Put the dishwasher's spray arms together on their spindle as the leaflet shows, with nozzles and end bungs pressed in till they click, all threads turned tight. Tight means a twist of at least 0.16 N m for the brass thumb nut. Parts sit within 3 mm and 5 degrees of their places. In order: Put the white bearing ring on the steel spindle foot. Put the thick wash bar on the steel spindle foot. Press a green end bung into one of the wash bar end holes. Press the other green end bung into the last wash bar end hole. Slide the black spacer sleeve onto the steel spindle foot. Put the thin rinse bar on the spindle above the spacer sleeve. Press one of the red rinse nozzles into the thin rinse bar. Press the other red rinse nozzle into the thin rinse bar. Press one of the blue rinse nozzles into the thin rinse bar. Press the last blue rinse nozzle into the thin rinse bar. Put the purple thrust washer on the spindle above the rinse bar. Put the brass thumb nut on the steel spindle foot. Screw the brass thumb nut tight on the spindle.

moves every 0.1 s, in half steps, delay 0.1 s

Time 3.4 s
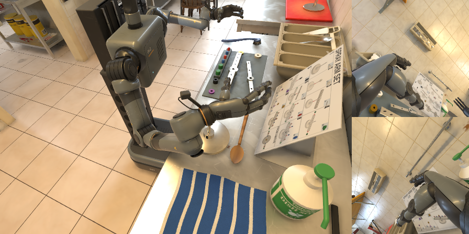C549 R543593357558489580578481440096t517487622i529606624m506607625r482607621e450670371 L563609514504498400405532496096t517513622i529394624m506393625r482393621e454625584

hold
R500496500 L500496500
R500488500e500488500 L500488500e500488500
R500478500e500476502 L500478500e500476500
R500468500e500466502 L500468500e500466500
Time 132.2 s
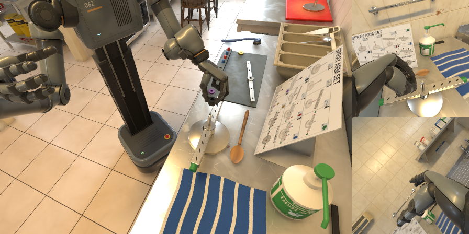C549 R431543327595488530528481406096t517487622i529606623m506607625r482607621e364620394 L520617366487590459405500530018t516472623i525438625m506438624r486457556e495620472

L494518483e506496499
L498520498
Lt503487497i499510497m500504499
hold
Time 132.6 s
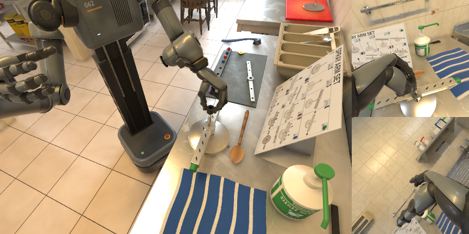C549 R431543327595489530528481406096t517487622i529606623m506607625r482607621e364620394 L518620360486590459405500532018t516472623i525438625m506438624r486457556e497618469

hold
hold
hold
hold
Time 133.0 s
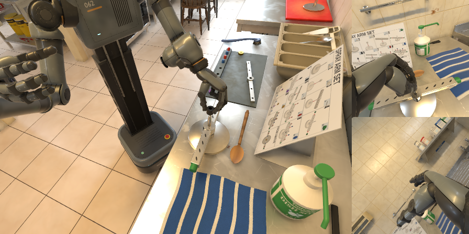C549 R431543327595488530528481406096t517487622i529606623m506607625r482607621e364620394 L518620360486590459405500532018t517473624i525438625m506438624r486457556e496618469

L502510500501500496500
L500520500501500494500
L500526500501500496500
L502530500
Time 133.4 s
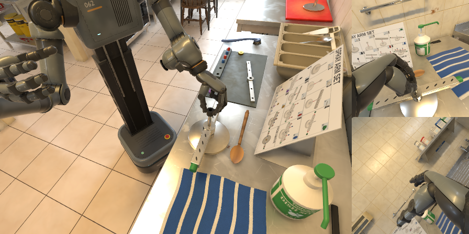C549 R431543327595488530528481406096t517487622i529606623m506607625r482607621e364620394 L518623360488591460405502532018t517473624i525438625m506438624r486457556e496619470

L500538500
L500542500
L500548500
L500550500
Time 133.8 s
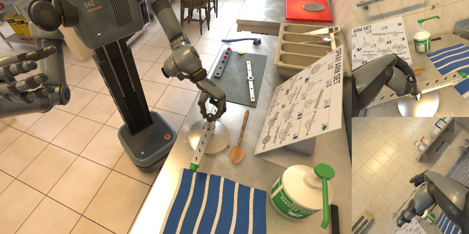C549 R431543327595489530528481406096t517487622i529606623m506607625r482607621e364620394 L519631360489591460405502532018t517473624i525438625m506438624r486457556e495620472

L500540500
L500526500e503502508
L500514500
L500504500
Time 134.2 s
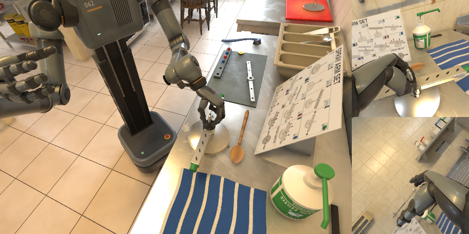C549 R431543327595489530528481406096t517487622i529606623m506607625r482607621e364620394 L518639360489591460405502532018t517473624i525438625m506438624r486457556e494622475

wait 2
Lt501493498i500505498m500502499
Lt500501500i500501500m500501500
Li500499500m500499500
Lt500501500i500498500m500498500
Lt500502500i500498500m500497500
Lt500503500i500497500m500497500
Lt500507500i501490500m500489500r500501504
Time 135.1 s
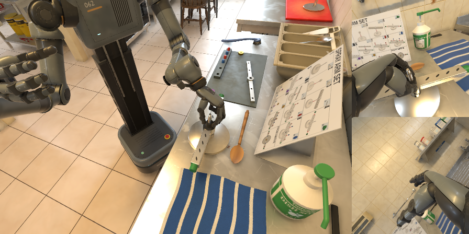C549 R431543327595488530528481406096t517487622i529606623m506607625r482607621e364620394 L518639360489591460405502532024t517476624i525436625m506436624r486457556e494622475

Lt500507500i501489499m500486500r500501505
Lt500504500i501492499m500487500r500501505
Lt500501500i500497500m500495500r500501505
Lm500501500r500501505
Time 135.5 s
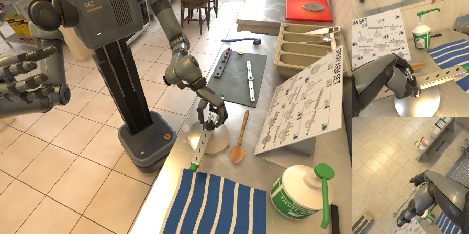C549 R431543327595489530528481406096t517487622i529606623m506607625r482607621e364620394 L518639360489591460405502532042t517482624i526425624m506422624r487459562e494622475

Lm500503500r500501504
L501488504t500502500i500498500m500500501
L505466509m500499500
L518460529500498500500
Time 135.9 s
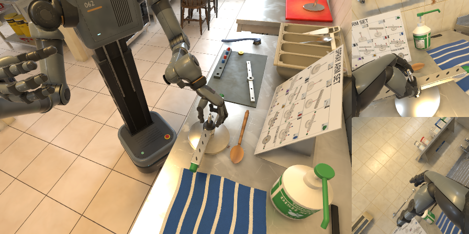C549 R431543327595488530528481406096t517487622i529606623m506607625r482607621e364620394 L519637360489591459405502532043t517483624i526424625m506423625r487460566e494622475

L540474558500496500500i500499500
L557492581500496500500
L564500590500496502500e515506577
L566506591500496502500e515502579
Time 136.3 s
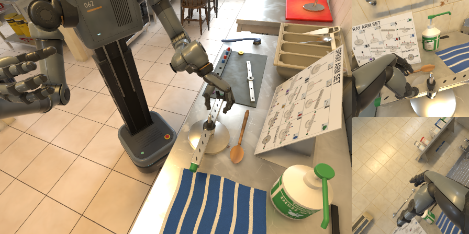C549 R431543327595488530528481406096t517487622i529606623m506607625r482607621e364620394 L528633374490591459404502529045t517484624i526422625m506422624r487460566e496623483

L566510587500496500500e509500576
L566514585500496500500e505498574
L568514585500496500500e506494572
L570514585500496500500
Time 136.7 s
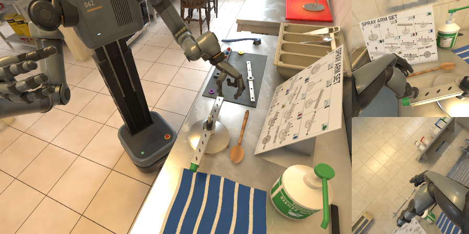C549 R431543327595488530528481406096t517487622i529606623m506607625r482607621e364620394 L543635393490590458404502527045t517484624i526422625m506422624r487460566e498623500

L570514585500496502500
L570516585
L570516585502496500500
L568514585502496500500e504480555
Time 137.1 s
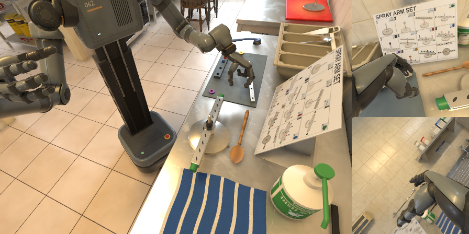C549 R431543327595489530528481406096t517487622i529606623m506607625r482607621e364620394 L558639412490590458403501524045t516484624i526422625m506422624r487460566e499621515

L568514585500496500500e504478553
L568516585500496502500
L566518585500496502500
L558526575500496500500
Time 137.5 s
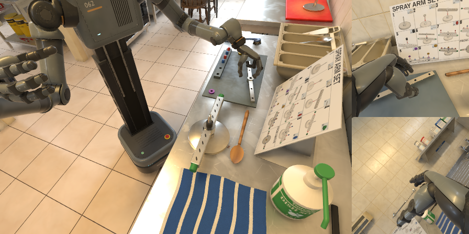C549 R431543327595489530528481406096t517487622i529606623m506607625r482607621e364620394 L574642431491590458402500522045t516484624i526422625m506422624r487460566e499616526

L542536559500496500500
L525540536
L512538516
L502528502
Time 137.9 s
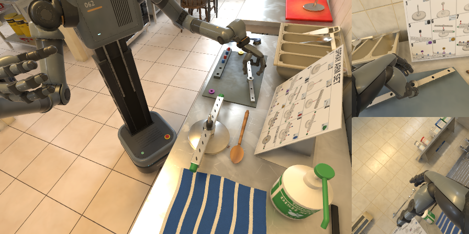C549 R431543328595489530528481406096t517487622i529606623m506607625r482607621e364620394 L582650442491590458402500520045t516484624i526422625m506422624r487460566e498614531

L500512498500498500500
hold
hold
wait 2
L498512500
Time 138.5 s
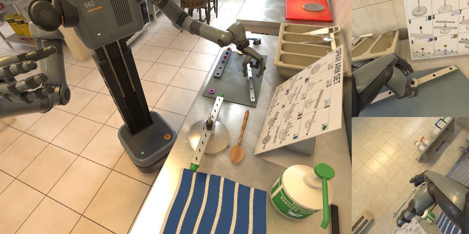C549 R431543327595489530528481406096t517487622i529606623m506607625r482607621e364620394 L582652441491590457402499519045t516484624i526422625m506422624r487460566e497615530

L498526500
L500528500
L500522500
L500512500
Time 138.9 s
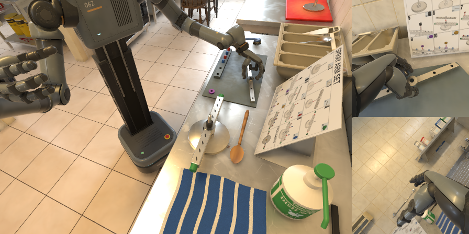C549 R431543327595489530528481406096t517487622i529606623m506607625r482607621e364620394 L582657441491590457402499519045t516484624i526422625m506422624r487460566e496616529

hold
hold
Lt500497500i500503500m500502501
Lt500495500i499505500m500504500
Lt500495500i499506500m500505500
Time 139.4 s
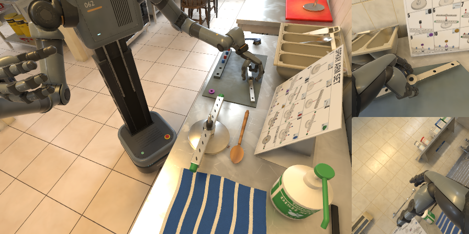C549 R431543327595488530528481406096t517487622i529606623m506607625r482607621e364620394 L582658441491590457402500519044t517483624i526423625m506423624r487460566e496617529

Lt500495500i499506500m500505500
Lt500496500i499506500m500505500
Lt500496500i499506500m500505500
Lt500496500i499506500m500505500
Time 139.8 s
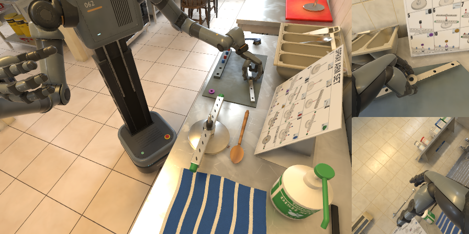C549 R431543327595488530528481406096t517487622i529606623m506607625r482607621e364620394 L582658441491590457402500519031t517478624i526431625m506429625r487460566e496617529

Lt500501500i500502500m500505500
Lm500505500
Lt501494499i500506499m500502500
Lt502481496i499510498m500505498r500500498
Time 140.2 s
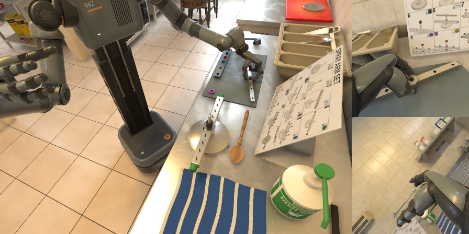C549 R431543327595489530528481406096t517487622i529606623m506607625r482607621e364620394 L582658441491590457402500519028t516478624i525434625m506434625r487460566e496617529

Lt503471491i499514495m500509495r500500497
Lt503469490i499516495m500511495r500500497
Lt503472491r500500497
Lt503478494i499513496m500508497r500500497
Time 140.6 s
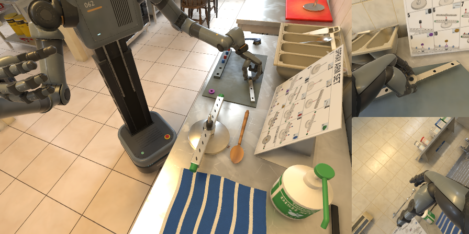C549 R431543327595488530528481406096t517487622i529606623m506607625r482607621e364620394 L582658441491590457402500519024t516475623i525435625m506435624r487460563e496617529

Lr500500497
Lr500500497
L500496500
L500478500r500499497
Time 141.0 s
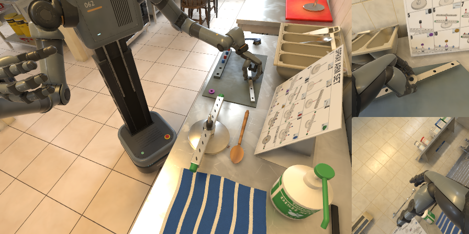C549 R431543327595488530528481406096t517487622i529606623m506607625r482607621e364620394 L582658441491590457402499519024t516475624i525435625m506435624r487460560e496617529

L497456495
L483442479t503475493i499515496m500509497e511490506
L464436458500504500500t503477493i499514496r500499499
L448440440500506500500t504474492i499515495m500510496
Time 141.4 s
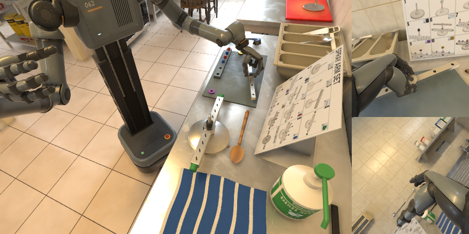C549 R431543328595489530528481406096t517487622i529606623m506607625r482607621e364620394 L580650440491590457402500519024t516475624i525435625m506435624r487459557e497615530

L441450431500506500500t504472490i499517494m500512495r500499499
L438456424500506500500t505470490i499518494
L439458422500506500500
L439458422500506500500m500512495
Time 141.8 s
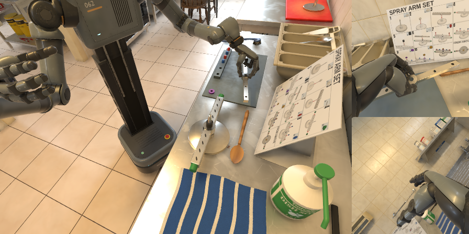C549 R431543327595489530528481406096t517487622i529606623m506607625r482607621e364620394 L566638423490590458403500523024t516475624i525435625m506435624r486457556e499617525

L439460422500506500500
L439460420500506500500
L441460421500508500500
L441462419500508502500e521498436
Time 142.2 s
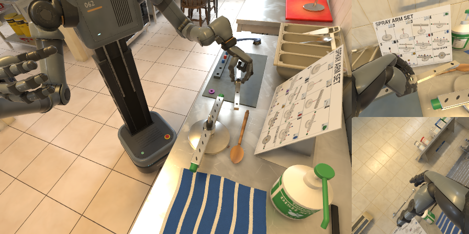C549 R431543327595489530528481406096t517487622i529606623m506607625r482607621e364620394 L553629405488590459404500528024t516475624i525435625m506435624r486457556e502619513

L441464419500508502500
L441464419500508500500
L440466416498508500500
L440470416498508500500
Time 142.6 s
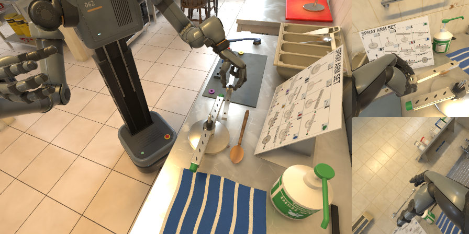C549 R431543327595489530528481406096t517487622i529606623m506607625r482607621e364620394 L540621387485590459406500533024t516475624i525435625m506435624r486457556e506619498

L437472418500508500500
L437476420500506500500
L439482422498506500500e496484431
L447498434500506500500
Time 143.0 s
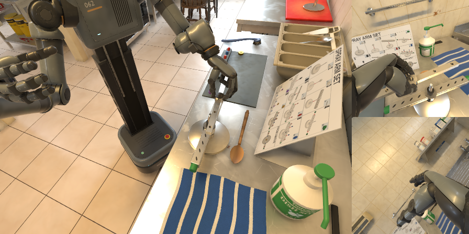C549 R431543327595489530528481406096t517487622i529606623m506607625r482607621e364620394 L526616369483590460408500538024t516475624i525435625m506435624r486457556e506617480

L459510449500506500500
L476520474
L493522493
L500516502
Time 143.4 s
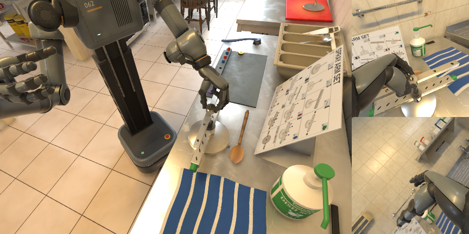C549 R431543327595488530528482406096t517487622i529606623m506607625r482607621e364620394 L518619360482590461409500541024t516475624i525435625m506435624r486457556e504615472

hold
hold
hold
hold
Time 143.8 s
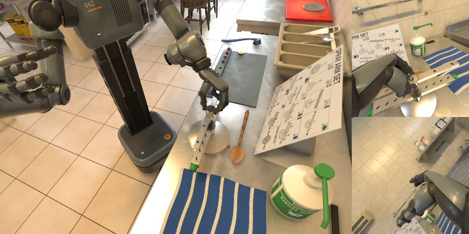C549 R431543327595489530528481406096t517487622i529606623m506607625r482607621e364620394 L518620360482590461409500541024t516475624i525435625m506435624r486457556e503616472

hold
hold
L500510502500502502500
L500522502
L500528500500502502500
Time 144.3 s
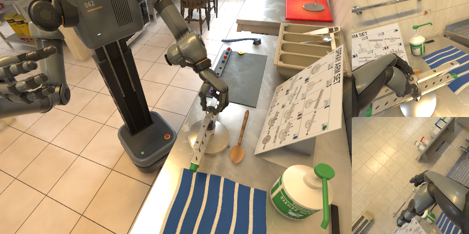C549 R431543327595489530528481406096t517487622i529606623m506607625r482607621e364620394 L518622360481590461409499542024t516475624i525435625m506435624r486457556e503616473

L500530500
L500534502
L500538502
L500532500
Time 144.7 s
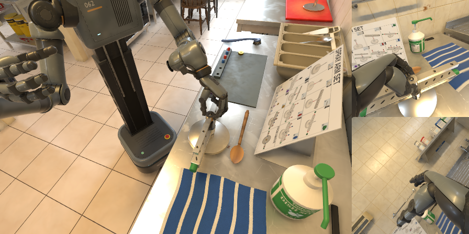C549 R431543327595489530528481406096t517487622i529606623m506607625r482607621e364620394 L518629360480590461410499543023t516475624i525435625m506435624r486457556e502618475

L498522500
L498512502
hold
L500500500
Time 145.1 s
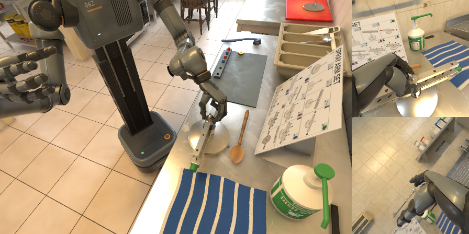C549 R431543327595489530528481406096t517487622i529606623m506607625r482607621e364620394 L518634360480590461410499543024t516475624i525435625m506435624r486457556e501619477

hold
Lt504477493i499514496m500509497
Lt501492498i500505499m500503499
Lt500501500i500499500m500499500
Lt500501500i500499500m500499500
Lt500501500i500498500m500498500
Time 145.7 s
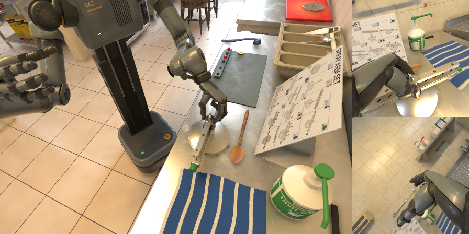C549 R431543327595489530528481406096t517487622i529606623m506607625r482607621e364620394 L518634360480590461410499543026t516476624i525434626m506434624r486457556e501619477

Lt500502500i500498500m500498500
Lt500505500i501494500m500494500r500501502
Lt501509500i501489499m500489500r500501505
Lt501506500i501491499m500492500r500502506
Lr500502506
